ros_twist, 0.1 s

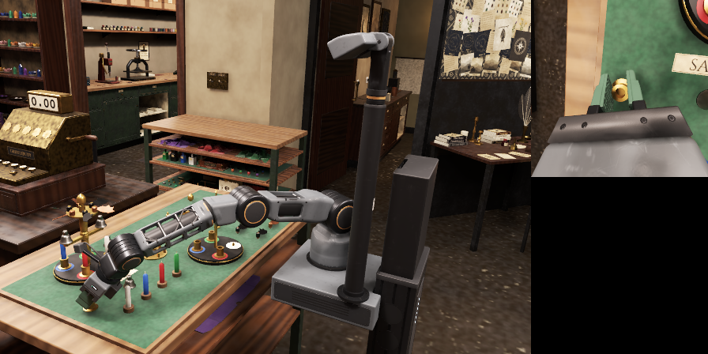R 540 554 54, 59 17 -79, 27 -96 0, 23. Base. Camera -301 1276 731, 41 -86 -30, -90 -44 4

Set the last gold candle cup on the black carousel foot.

twist: {linear: {x: -0.007, y: -0.094, z: 0.109}, angular: {x: 0.00, y: -0.01, z: 0.40}}
gripper: {position: 0.000}
cmd_vel: {linear: {x: 0.000, y: 0.000}, angular: {z: 0.00}}
